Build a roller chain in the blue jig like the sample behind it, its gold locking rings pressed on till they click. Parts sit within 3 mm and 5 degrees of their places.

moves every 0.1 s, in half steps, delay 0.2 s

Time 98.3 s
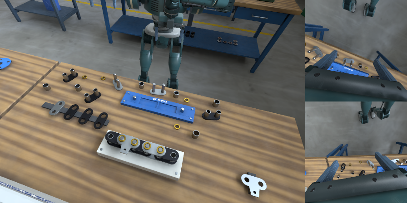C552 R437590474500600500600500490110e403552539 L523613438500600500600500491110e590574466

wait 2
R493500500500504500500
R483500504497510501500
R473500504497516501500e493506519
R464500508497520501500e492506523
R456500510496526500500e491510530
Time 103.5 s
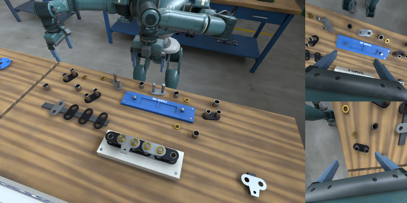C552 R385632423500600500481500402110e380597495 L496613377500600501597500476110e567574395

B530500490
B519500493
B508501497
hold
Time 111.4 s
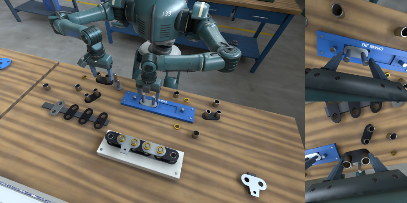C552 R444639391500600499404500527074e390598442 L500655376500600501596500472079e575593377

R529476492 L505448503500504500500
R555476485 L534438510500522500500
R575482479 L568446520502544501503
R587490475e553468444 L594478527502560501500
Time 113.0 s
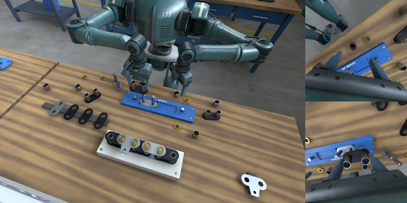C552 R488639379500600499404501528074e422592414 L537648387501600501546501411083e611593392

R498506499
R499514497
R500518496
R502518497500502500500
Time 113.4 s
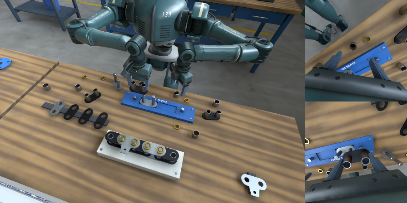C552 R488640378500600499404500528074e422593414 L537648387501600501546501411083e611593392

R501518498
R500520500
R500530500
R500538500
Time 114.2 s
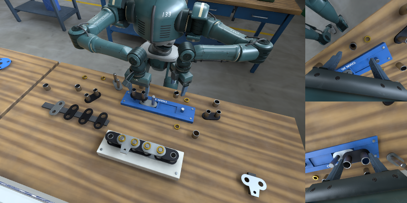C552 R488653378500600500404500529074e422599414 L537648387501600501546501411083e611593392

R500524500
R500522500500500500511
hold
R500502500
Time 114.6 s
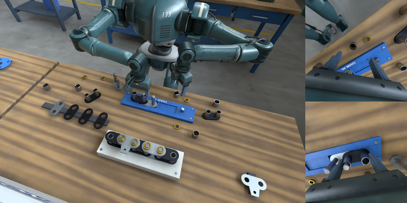C552 R488659378500600499404500529077e422602415 L537648386501600501546501411083e611593392

hold
R500496500 L499498502
R500476500 L491490503
R500450500 L480480506
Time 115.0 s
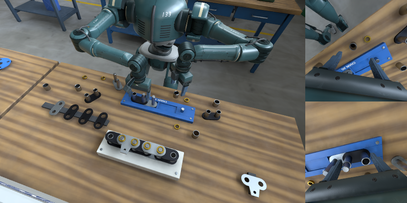C552 R488659378500600499404500529085e423602415 L537648387501600501546501411083e611593392

R493418500 L463478509
R478402505500500500495 L445482515
R439428510500498500500 L430490519
R399470516500498500496 L425496521e427486462
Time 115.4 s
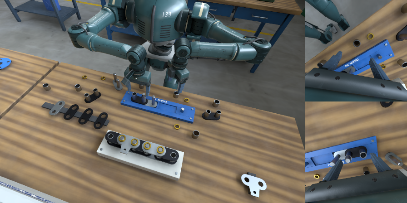C552 R486643378500600499404501529080e421594415 L529644389501600501546501411083e604591387

R377500518501498498500 L424498522
R373514520500498500496 L424500522499500502500
R376518520502498501500 L424500522
R376518520502498501496 L424500522
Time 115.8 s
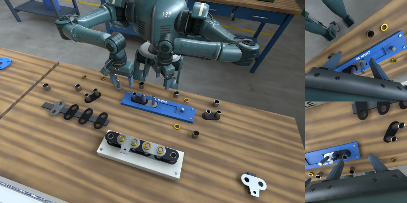C552 R462640382501600499404501527072e402594427 L513643393501600501546501411083e587588380

R374518519 L425502521
R374518519500498500496 L425502521
R374516519 L425502523
R377516518500498500496 L425500523e421494501
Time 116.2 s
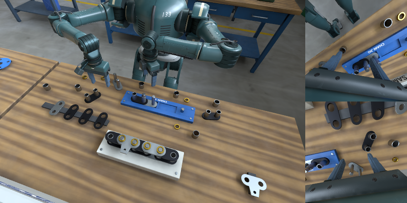C552 R435644386501600499403501526064e388597445 L496643398500600501546501411083e568588377

R377518518500498500500 L425500521e419490507
R374518519500498500496 L425500521
R374518519502498501500e481500555 L424502522
R375516517500496500496e486496548 L424502522
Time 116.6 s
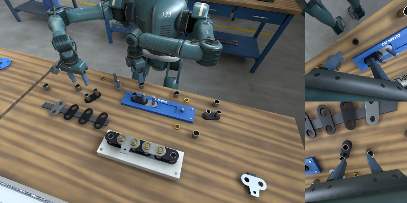C552 R407648390501600499403501524056e380599460 L480644403501600501546501411083e551587378

R375516517e489496543 L428504520
R374518519499498502496 L432504521
R379518518499498502500 L438506519
R392522516 L445512515
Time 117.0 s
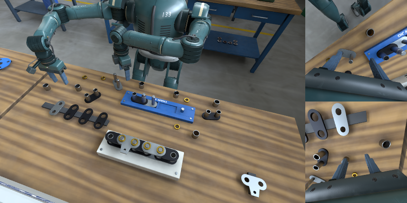C552 R380652394501600499403501522048e378598469 L464644408501600501546501411083e535587382

R417528511500498500500 L460516510
R441532507 L474518507
R470520502 L488512504
R491506499
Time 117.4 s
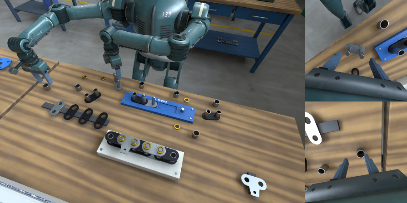C552 R361658397501600500402501521048e378600470 L455647410500600501546501411083e526589386

hold
L501500498
hold
hold
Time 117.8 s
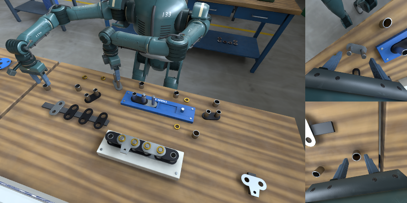C552 R359658397501600500402501521048e378600470 L455648410500600501546501411083e526590386

R499512502 L499514497
R498524503 L499528497498500499500
R499530502 L499536497
R500526500 L500534500
R502522501 L502528501
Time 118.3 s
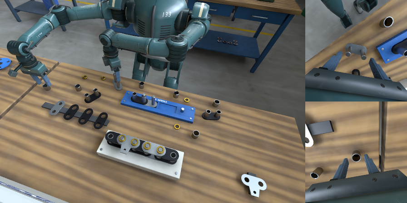C552 R359662397501600500402501521048e378601470 L454652410500600500546500411083e526592386

R500514500499500502471 L500520500500500500474
R500508500 L500512500
hold
R500500500
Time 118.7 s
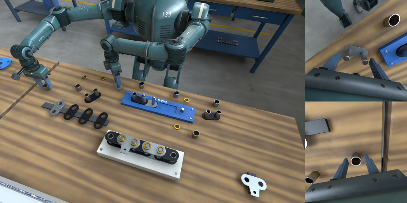C552 R359666397500600499402500521043e378602470 L455657410501600500546500411076e525594386

hold
hold
R501496498 L500494500
R508476498500498500500 L500470500
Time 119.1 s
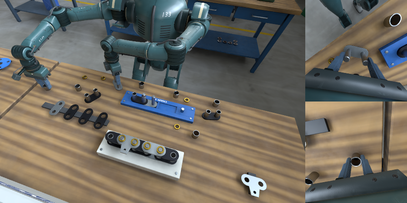C552 R359666397500600499402500521028e378602470 L455658410501600500546500411068e525594386

R520454499500496500500 L504440498
R552446497500488500500 L530416483500492500500
R585452493500480500500 L558408466500480500500
R605464489500474500500 L586426448500470500500
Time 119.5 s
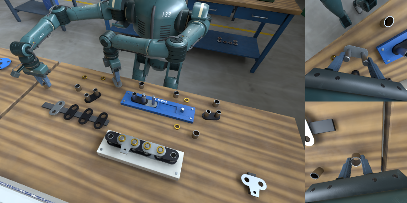C552 R365658397500600499401500517028e378600471 L457647409501600500548500412068e528589385

R612476489501472498500 L608452436500464500500
R615482488501472498500e503490481 L618468431500460500500
R615484488500472500500 L618474431500460500500
R614486490500472500500 L618476431501460498500
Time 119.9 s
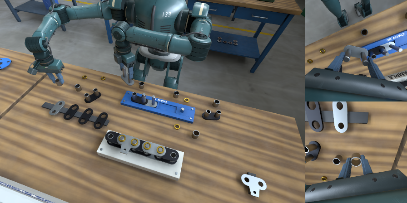C552 R388652394500600499400500497028e378599469 L478635396500600500568500427068e551583378

R614486490500472500500 L619476429501460498500
R615486488500472500500 L619476429500460500500
R615486488500472500500 L616478430500460500500e614496523
R614486490501472498500 L608492436500464500500e599502528
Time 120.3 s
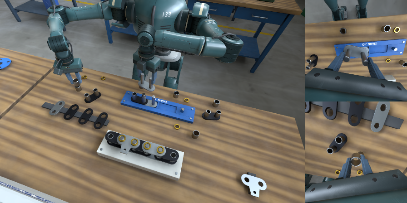C552 R413649392500600499403500476028e381598460 L504630381500600501587500450068e579583379

R612486489501472498500 L594510446500470500500e584512528
R612486489500474500500 L563536465499480497500e553522517
R609486489500474500500 L532556480499488497500e526526507
R589490491500478500500 L510568492e509526501
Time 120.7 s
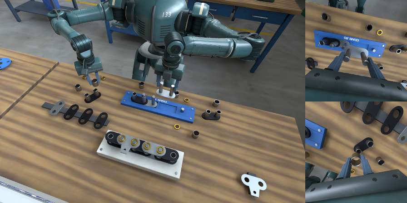C552 R438646389500600499410500457028e387597445 L523633369500600501596500471068e596585384

R566492493498484499500 L501566498
R544494495498490499500 L499560502
R525496497500494500500 L499550502
R510498499 L500528500
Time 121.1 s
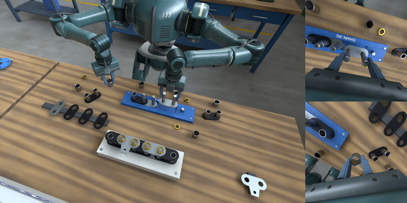C552 R454644388500600499416500445028e395597435 L525647368501600501596499473068e598591384

hold
hold
hold
hold
L499502502
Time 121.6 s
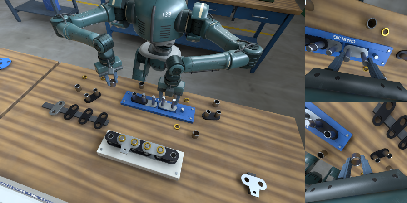C552 R455644388500600499417500444028e396597434 L525651368501600501596499473068e598593384

L499506502499500502500
L502510501
L502510501
L500510500
L500510500500500500511
